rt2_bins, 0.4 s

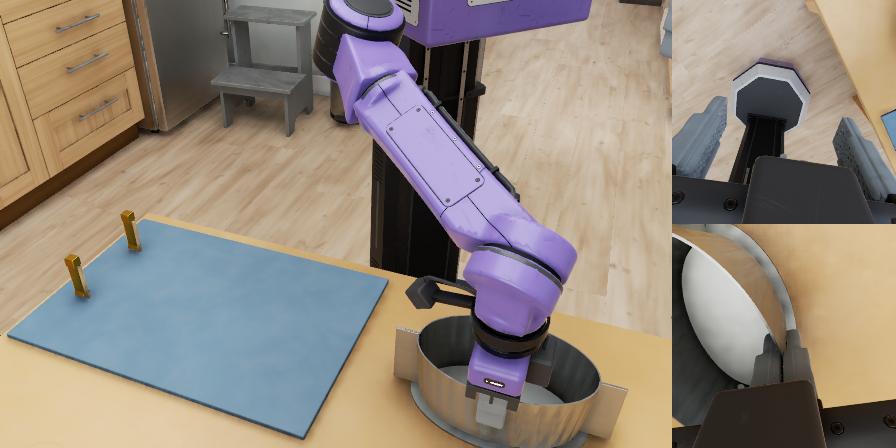R 625 -374 811, -7 8 -99, 67 -73 -10, 6. L 480 -13 1109, 0 0 -100, 0 -100 0, 94. Base. Camera 959 -703 1349, -75 34 -56, 42 91 -1

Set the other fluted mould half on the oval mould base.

0 128 128 127 128 128 126 143 128 128 128 128 128 128 0 128 128 128
